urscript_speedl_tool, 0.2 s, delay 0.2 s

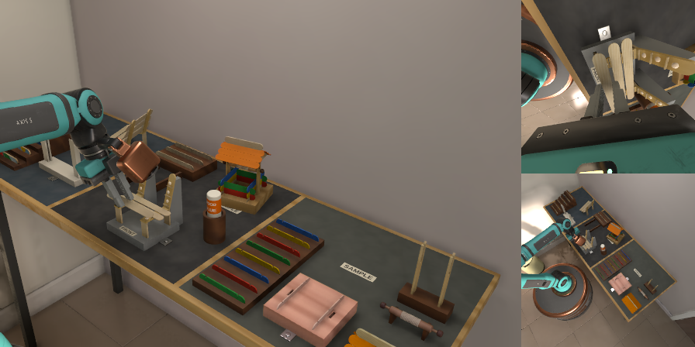R -287 638 1021, 34 94 1, 60 -22 77, 17. Camera 735, 2 48 88, 100 -4 0

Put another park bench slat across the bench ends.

speedl(in_tool([0.007, 0.001, 0.024, 0.00, 0.00, 0.00]), a=5)
rq_move(255)
